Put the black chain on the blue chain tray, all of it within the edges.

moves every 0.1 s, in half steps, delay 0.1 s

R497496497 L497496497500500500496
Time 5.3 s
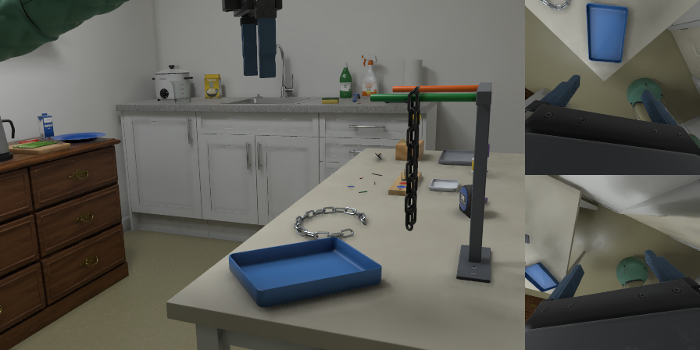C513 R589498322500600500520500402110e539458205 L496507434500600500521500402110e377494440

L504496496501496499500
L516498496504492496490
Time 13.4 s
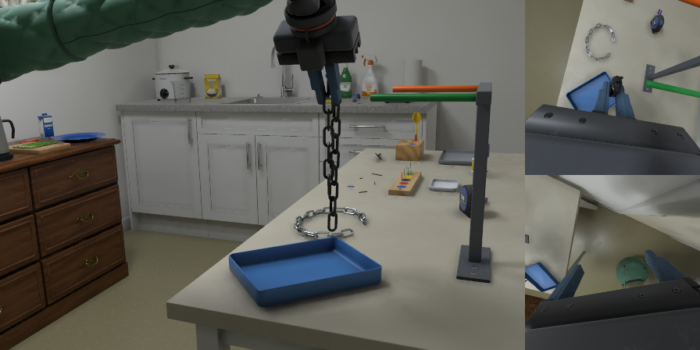C513 R589498322500600500520500402110e539458205 L523517451523582553592500460012e387494441

hold
hold
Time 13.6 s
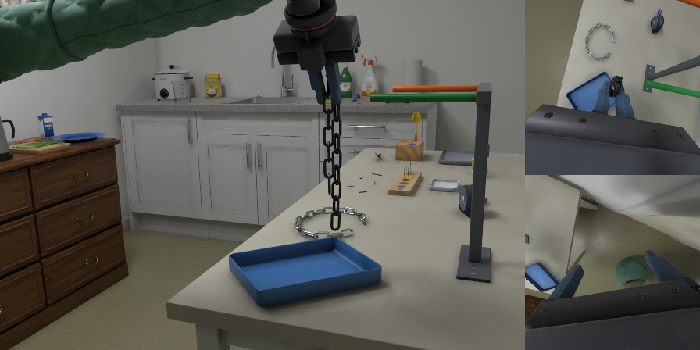C513 R589498322500600500520500402110e539458205 L523517451523582553592500460012e387494441

hold
hold
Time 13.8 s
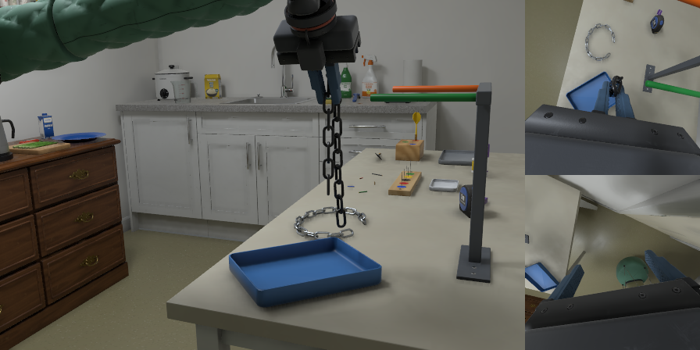C513 R589498321500600500520500402110e539458205 L523517451523582553592500460012e387494441

hold
hold
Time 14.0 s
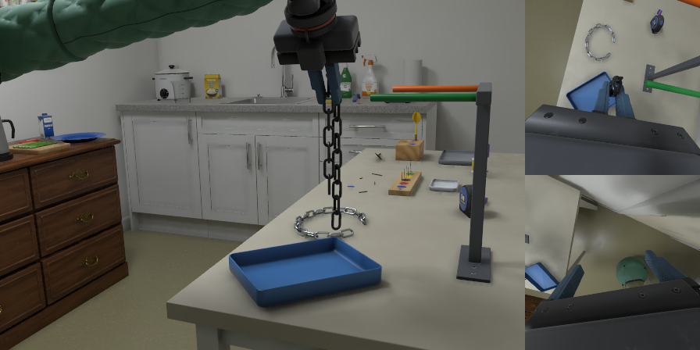C513 R589498321500600500520500402110e539458205 L524517451523582553592500460012e387494441

hold
hold
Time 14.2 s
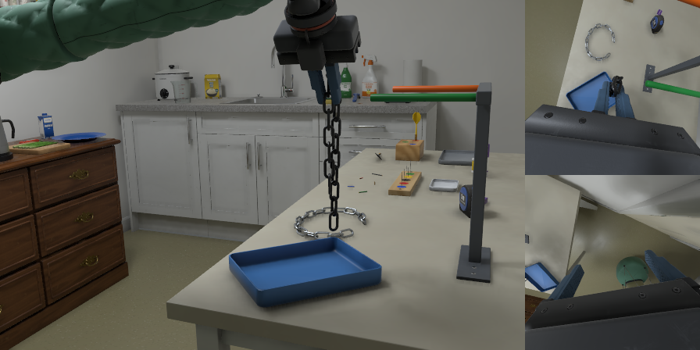C513 R589498321500600500520500402110e539458205 L524517451523582553592500460012e387494441

hold
hold
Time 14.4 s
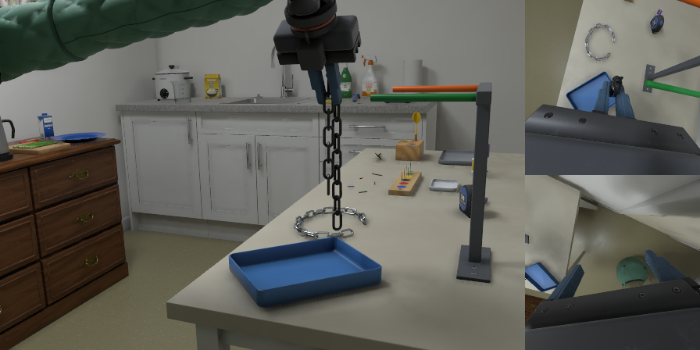C513 R589498321500600500520500402110e539458205 L524517451523582553592500460012e387494441

hold
hold
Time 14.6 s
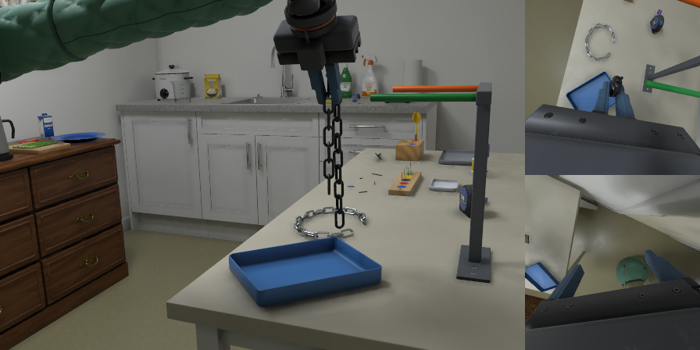C513 R589498321500600500520500402110e539458205 L524517451523582553592500460012e387494441

hold
hold
